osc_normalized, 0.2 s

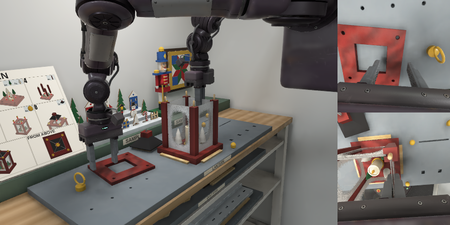R 447 -53 166, 0 0 -100, 0 -100 0, 2. L 543 289 57, 0 0 -100, 15 99 0, 58. Base. Camera -83 719 391, 64 -73 -26, -76 -65 -3

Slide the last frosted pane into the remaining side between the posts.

[0.002, -0.003, -0.006, 0.000, 0.000, 0.000, 1.00, -0.002, 0.000, 0.002, 0.000, 0.000, 0.000, -0.05, 0.000, 0.000, 0.000]
